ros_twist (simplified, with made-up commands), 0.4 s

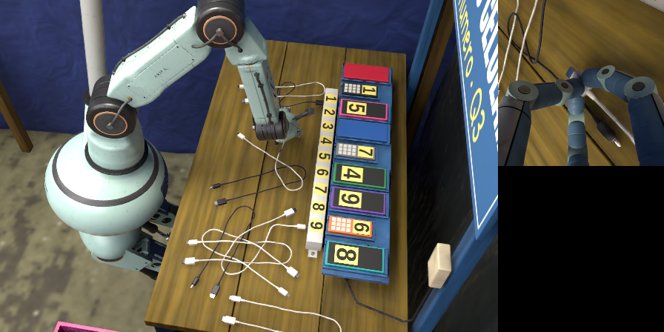R 432 95 34, 33 62 -71, -19 -69 -69, 5, tips 0 -5 141, 13 2 144, -14 1 145. Base. Camera 164 -978 1232, 8 61 -78, 99 -15 -1

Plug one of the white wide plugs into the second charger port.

twist: {linear: {x: 0.006, y: 0.007, z: 0.024}, angular: {x: -0.30, y: -0.33, z: 0.93}}
gripper: {position: 0.000}
thumb: {thumb_x: 0.000, thumb_y: 0.000, thumb_z: 0.000}
index: {index_x: 0.000, index_y: 0.000, index_z: 0.000}
middle: {middle_x: 0.000, middle_y: 0.000, middle_z: 0.000}
cmd_vel: {linear: {x: 0.000, y: 0.000}, angular: {z: 0.000}}
